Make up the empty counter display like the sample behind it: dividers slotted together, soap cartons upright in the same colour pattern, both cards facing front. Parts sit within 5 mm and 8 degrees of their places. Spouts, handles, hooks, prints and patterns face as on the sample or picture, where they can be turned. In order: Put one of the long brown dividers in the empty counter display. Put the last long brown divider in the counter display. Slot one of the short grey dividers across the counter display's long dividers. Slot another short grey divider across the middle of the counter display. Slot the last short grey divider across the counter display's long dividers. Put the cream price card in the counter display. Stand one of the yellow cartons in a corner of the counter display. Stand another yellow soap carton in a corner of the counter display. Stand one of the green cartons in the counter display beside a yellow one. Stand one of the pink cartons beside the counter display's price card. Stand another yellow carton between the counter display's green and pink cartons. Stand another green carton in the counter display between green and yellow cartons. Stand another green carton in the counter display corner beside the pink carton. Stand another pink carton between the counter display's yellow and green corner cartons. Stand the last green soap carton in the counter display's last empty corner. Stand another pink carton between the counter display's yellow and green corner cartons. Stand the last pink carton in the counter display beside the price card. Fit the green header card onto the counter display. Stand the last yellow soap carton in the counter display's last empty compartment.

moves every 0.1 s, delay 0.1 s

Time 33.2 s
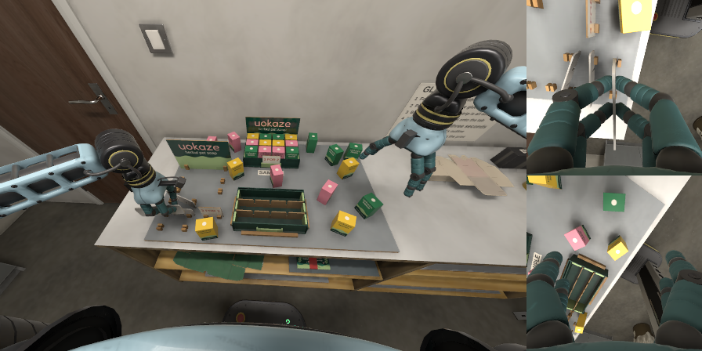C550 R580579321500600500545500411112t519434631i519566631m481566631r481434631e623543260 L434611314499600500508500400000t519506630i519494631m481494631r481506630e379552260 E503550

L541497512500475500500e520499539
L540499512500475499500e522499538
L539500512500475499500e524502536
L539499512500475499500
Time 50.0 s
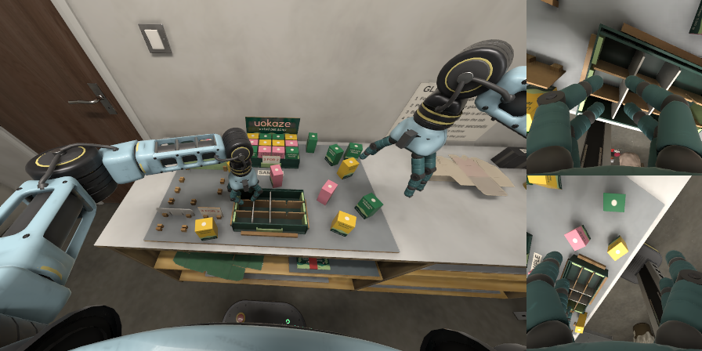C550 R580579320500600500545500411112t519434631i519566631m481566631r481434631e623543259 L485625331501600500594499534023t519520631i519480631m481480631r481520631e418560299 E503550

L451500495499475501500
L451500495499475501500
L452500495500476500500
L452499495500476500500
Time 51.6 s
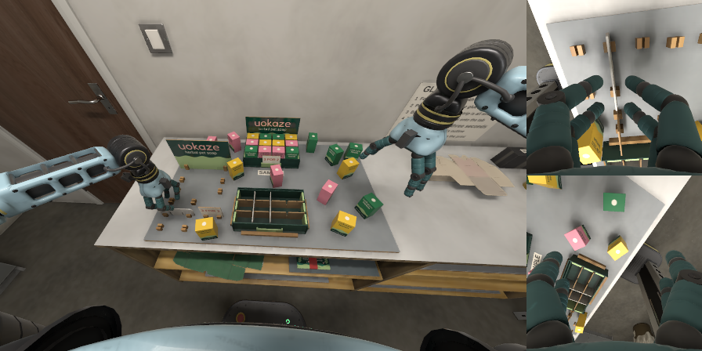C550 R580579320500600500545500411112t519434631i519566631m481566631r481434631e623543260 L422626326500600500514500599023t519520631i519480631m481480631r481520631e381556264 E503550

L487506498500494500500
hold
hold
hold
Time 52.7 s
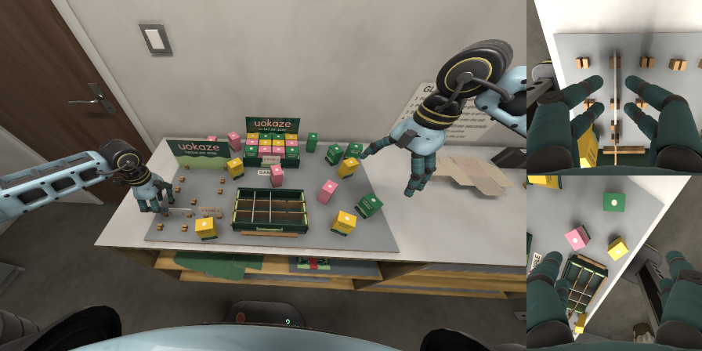C550 R580579320500600500545500411112t519434631i519566631m481566631r481434631e623543260 L418628325500600500506500600023t519520631i519480631m481480631r481520631e380556261 E503550

hold
L500510500t500495500i500505500m500506500r500495500
L500519500500499501500
L501526500t500495500i500505500m500506500r500495500
L501526500t500495500i500505500m500506500r500495500
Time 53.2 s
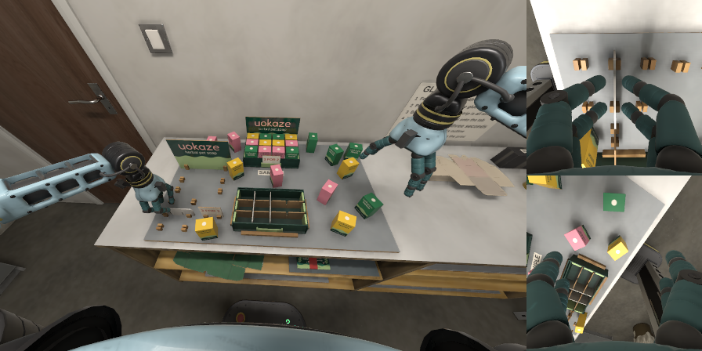C550 R580579320500600500545500411112t519434631i519566631m481566631r481434631e623543260 L418631326500600500506500600015t519515631i519484631m481484631r481517631e380556261 E503550

L500521499t500495500i500505500m500506500r500495500
L500516499t500495500i500505500m500506500r500495500
L500509499t500495500i500505500m500506500r500495500
Lt500495500i500505500m500506500r500495500
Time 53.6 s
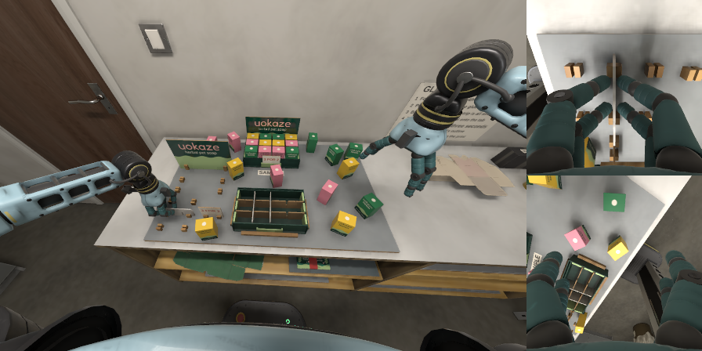C550 R580579320500600500545500411112t519434631i519566631m481566631r481434631e623543260 L418638326499600500506500600004t519510631i519489631m481491631r481511631e381558263 E503550

Lt500495500i500505500r500495500
Lt500499500i500503500m500502499
L500499499t500489494i500516491m500518490r500483491
L500497499t500479487i500531479m500533477r500469479
L500487499t500472480i500539467m500541465r500461467
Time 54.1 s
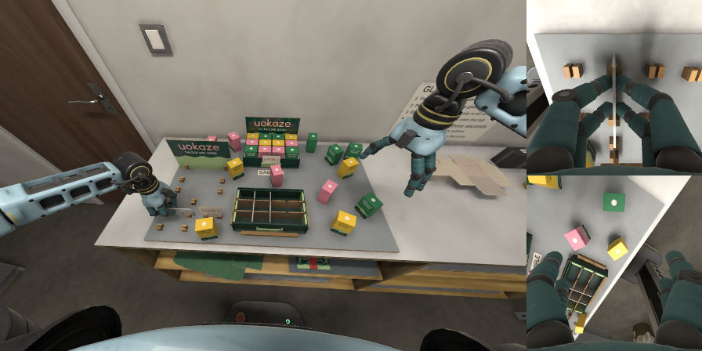C550 R580579320500600500545500411112t519434631i519566631m481566631r481434631e623543260 L418639326499600500506500600000t519507631i519492631m481493632r481508632e381558263 E503550

L501474499500501500500t500473481i500538468m500540466r500462468
L504457499500506500500t500474482i500538469r500463469
L509446499500513500500
L520442500500519500500e501488505
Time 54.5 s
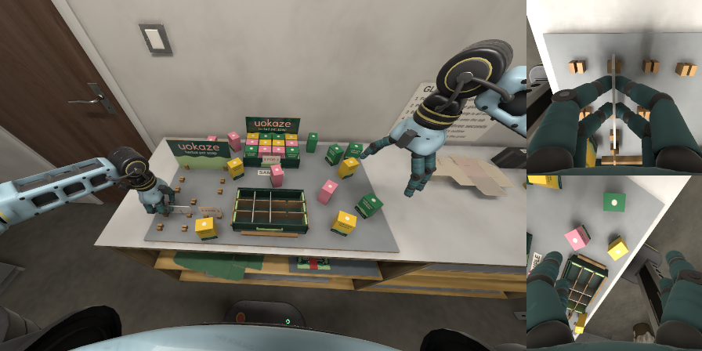C550 R580579320500600500545500411112t519434631i519566631m481566631r481434631e624543260 L418632326499600500507500600000t519505630i519493631m481494631r481506631e380557262 E503550

L533445501500522500500e506488516
L548456502499524500500
L558468503499524500500
L564482503499525500500
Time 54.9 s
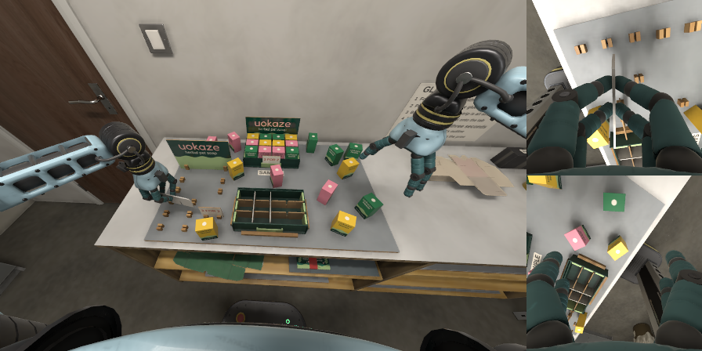C550 R581579320500600500545500411112t519434631i519566631m481566631r481434631e624543260 L427615326499600501529499596000t519505630i519493631m481494631r481506631e381553265 E503550

L566491503500525499500
L566497502500525499500
L566499502500525499500
L565499502500525499500e538501541
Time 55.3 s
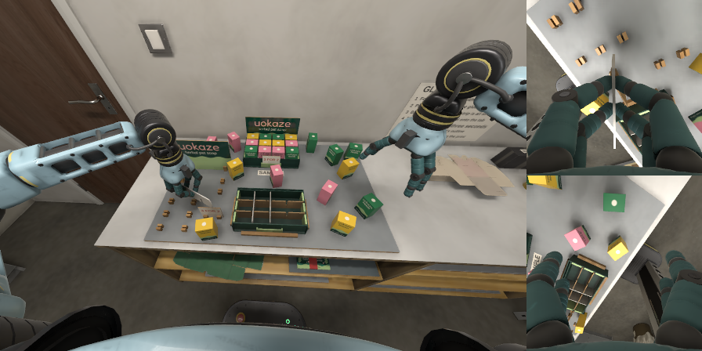C550 R580579320500600500545500411112t519434631i519566631m481566631r481434631e623543260 L447610328499600500554500584000t519505630i519493631m481494631r481506631e389554278 E503550

L565500502500525499500e541499539
L564499502500525499500
L564499502501524499500
L565499502501524499500
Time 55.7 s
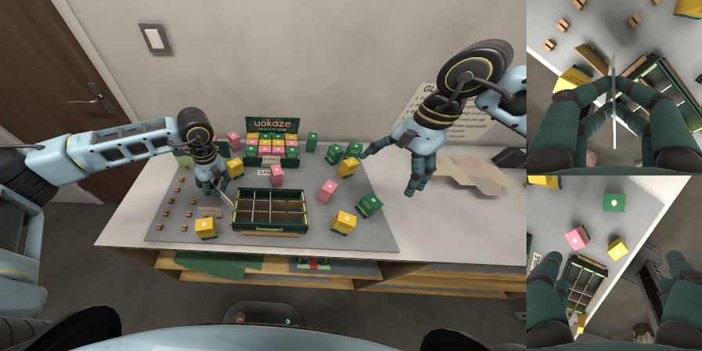C550 R580579320500600500545500411112t519434631i519566631m481566631r481434631e623543260 L468610329500600499576501565000t519505630i519493631m481494631r481506631e402553291 E503550

L565500502501525499500
L566500502500525499500
L567500503500525499500
L568499503501525499500
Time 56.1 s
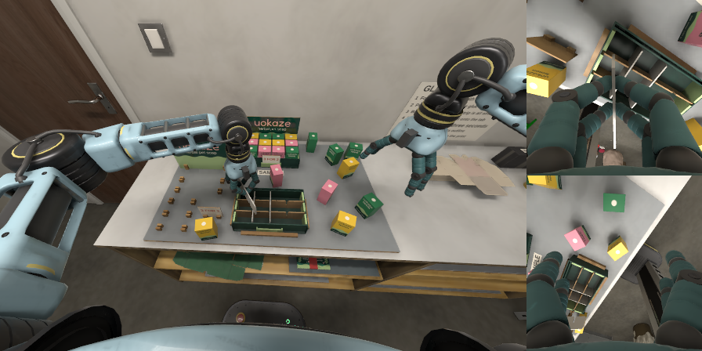C550 R580579320500600500545500411112t519434631i519566631m481566631r481434631e623543260 L490610330500600499591500542000t519505630i519493631m481494631r481506631e419554301 E503550

L568501503501524499500
L565510502501524499500
L559521502501522499500
L542532501501519499500
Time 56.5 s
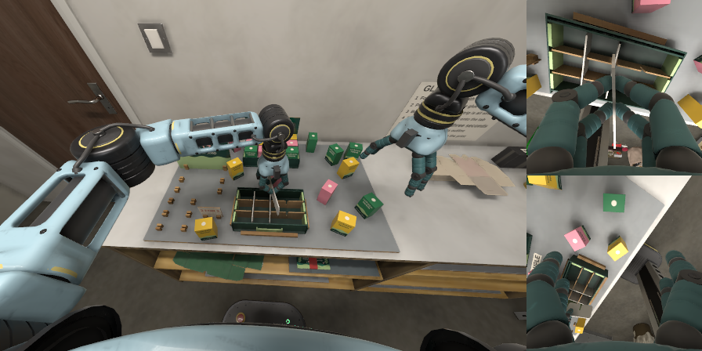C550 R580579320500600500545500411112t519434631i519566631m481566631r481434631e623543260 L512611331500600499599501516000t519505630i519493631m481494631r481506631e440554305 E503550

L525536501501515499500
L510528500
hold
hold
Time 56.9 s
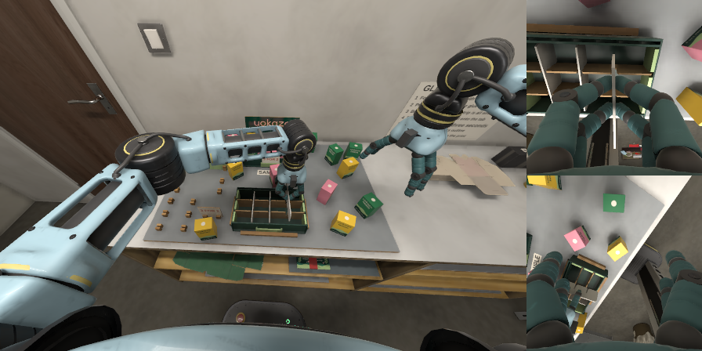C550 R580579320500600500545500411112t519434631i519566631m481566631r481434631e623543260 L523621331499600499600501497000t519505630i519493631m481494631r481506631e451559304 E503550

Lt500475483i500538468
hold
hold
hold
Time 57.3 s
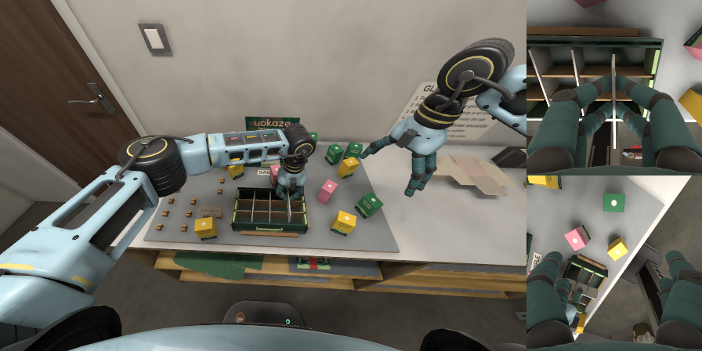C550 R580579320500600500545500411112t519434631i519566631m481566631r481434631e623543260 L523622331500600500600500496000t519505630i519493631m481494631r481506631e452559304 E503550

hold
L497499500
hold
hold
hold
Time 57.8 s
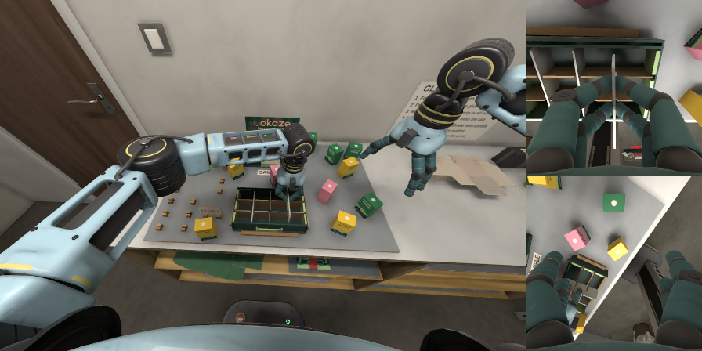C550 R580579320500600500545500411112t519434631i519566631m481566631r481434631e623543260 L523622332500600500600500496000t519505630i519493631m481494631r481506631e451559304 E503550

hold
L500504501499502501500
L500508502499503502500
L501510502499503502500
L500509501
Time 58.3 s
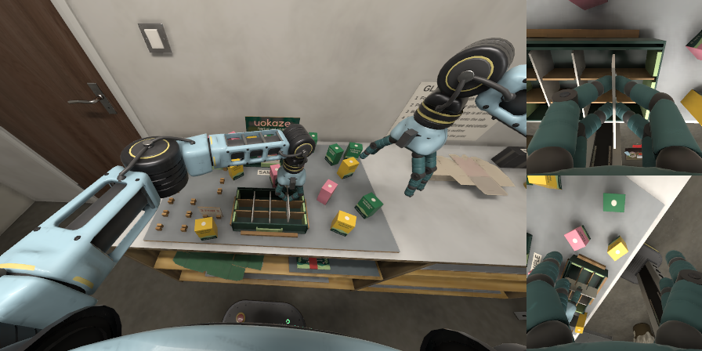C550 R580579320500600500545500411112t519434631i519566631m481566631r481434631e623543260 L523624332499600499600501494000t519505630i519493631m481494631r481506631e453560304 E503550

L500509500
L499509499
L499513499
L499517499
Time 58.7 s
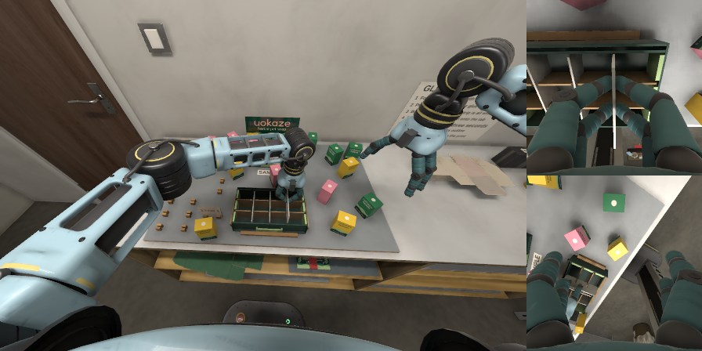C550 R580579320500600500545500411112t519434631i519566631m481566631r481434631e623543260 L523627332498600498600502493000t519505630i519493631m481494631r481506631e454561304 E503550

L499521499
L499523499
L498524499
L499523499
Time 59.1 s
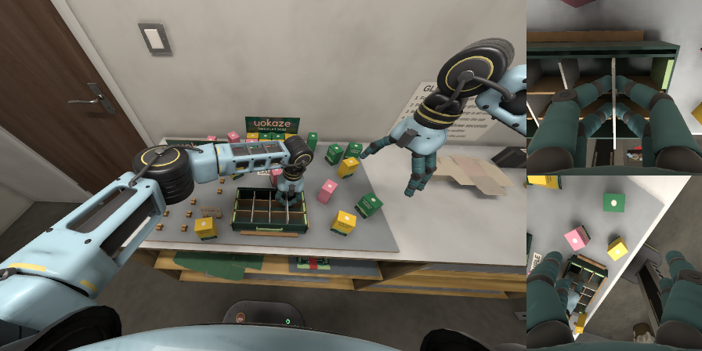C550 R580579320500600500545500411112t519434631i519566631m481566631r481434631e623543260 L523634333498600498600502493000t519505630i519493630m481494631r481506631e455564303 E503550

L499519499
L499513499
hold
Lt500476484m500539467r500462468
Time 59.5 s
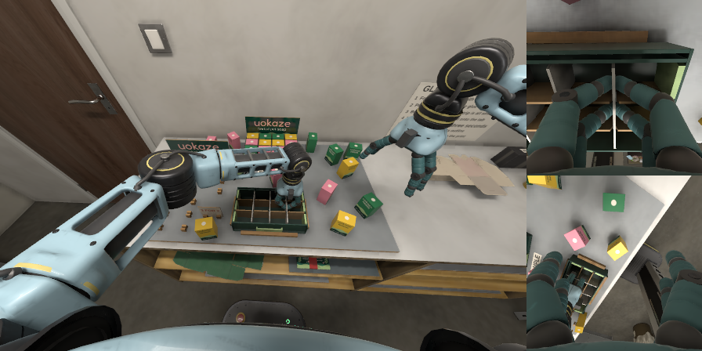C550 R580579320500600500545500411112t519434631i519566631m481566631r481434631e623543260 L524638333498600499600502493000t519505630i519493630m481494631r481506631e456567303 E503550

Lt500474482i500537469
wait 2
L498503499t500480488i500530479m500532478r500470479
L498500499t500493496i500511494m500512494r500489494
L499498499t500501500i500499500m500499500r500501500
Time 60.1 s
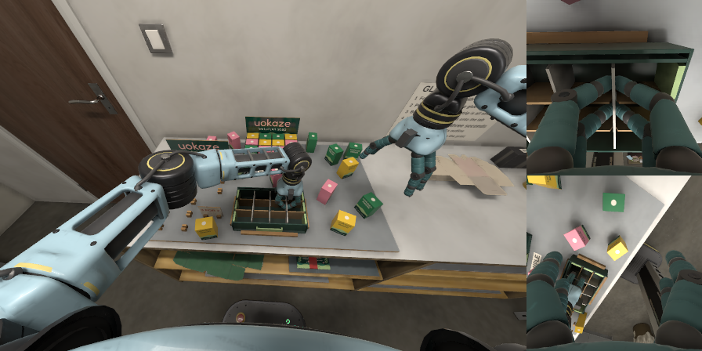C550 R580579321500600500545500411112t519434631i519566631m481566631r481434631e623543261 L524638333498600499600502493000t519505630i519493630m481494631r481506630e456567303 E503550

L499496499t500503500i500497500m500497500r500503500
L499486499t500505500i500495500m500495500r500504500
L498475499500501500500t500513500i500488500m500487499r500512499
L495462498500507500500t500512501r500511500
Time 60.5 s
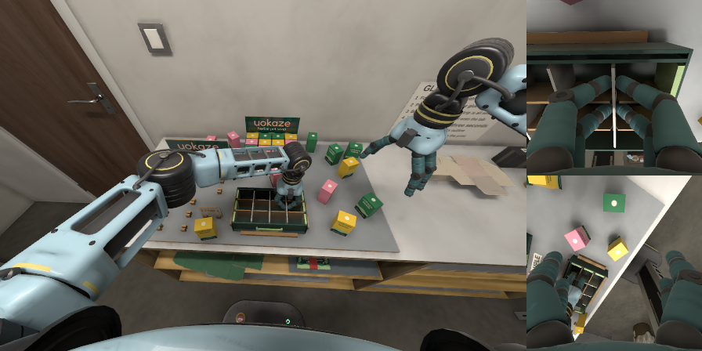C550 R580579320500600500545500411112t519434631i519566631m481566631r481434631e623543260 L523637332498600499600502493003t519509630i519490630m481491631r481510631e456566302 E503550

L489457497500514500500t500508501i500493500m500492500r500508500
L479460496500520499500
L470468495500524499500
L462480494500525500500
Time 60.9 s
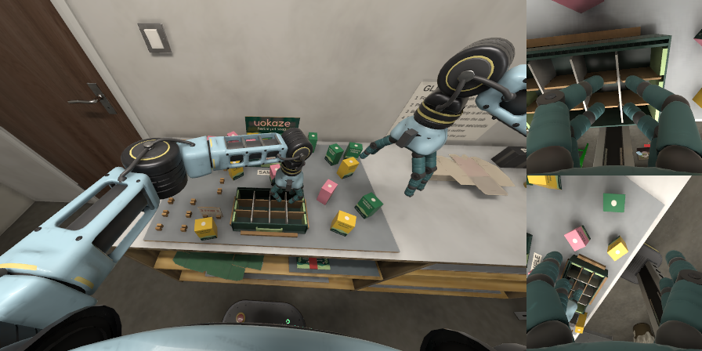C550 R580579320500600500545500411112t519434631i519566631m481566631r481434631e623543260 L521625332498600499598502482023t519520631i519480631m481480631r481520631e451560304 E503550

L458490493500526500500
L457496493499526500500
L457499494499526500500
L457500494499526500500
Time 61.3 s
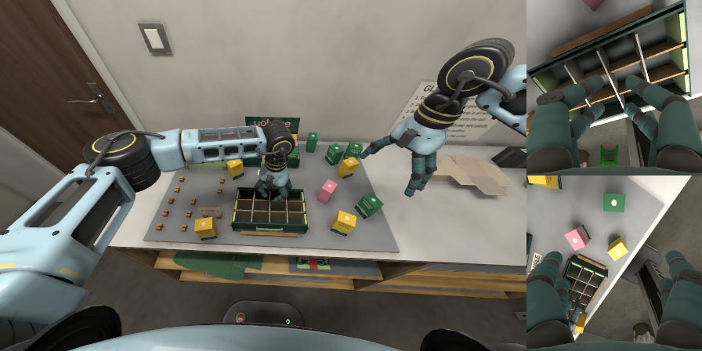C550 R580579320500600500545500411112t519434631i519566631m481566631r481434631e623543260 L509620330499600500589501455023t519520631i519480630m481480631r481520631e437557305 E503550

L458500494500526500500
L458500493500526500500
L459500493500526500500
L459500493499526500500
